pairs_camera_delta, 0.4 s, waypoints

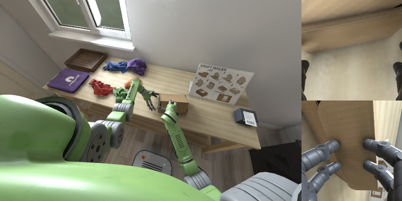R 159 49 776, 23 -19 95, 24 -94 -25, 33, tips 18 -25 146, 18 23 146, -18 25 147, -18 -25 146. L 43 19 921, 64 57 52, -31 81 -50, 126, tips 19 75 146, 18 -85 142, -18 -75 146, -18 75 146. Base. Head 17 57. Camera 1618, 0 -54 -84

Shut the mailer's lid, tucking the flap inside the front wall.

R: position x=-3 y=+15 z=+14 rotation rx=+6.9 ry=+2.2 rz=-1.2 grip=+9 thumb thumb_x=+0 thumb_y=+0 thumb_z=+0 index index_x=+0 index_y=+10 index_z=+3 middle middle_x=+0 middle_y=-1 middle_z=+0 ring ring_x=+0 ring_y=+1 ring_z=+0 | L: position x=+1 y=+5 z=+0 rotation rx=-0.2 ry=+0.4 rz=+1.1 thumb thumb_x=+0 thumb_y=+0 thumb_z=+0 index index_x=+0 index_y=+32 index_z=+11 middle middle_x=+0 middle_y=+1 middle_z=+0 ring ring_x=+0 ring_y=+0 ring_z=+0 | base forward=+0 left=+0 turn_left=+0.0
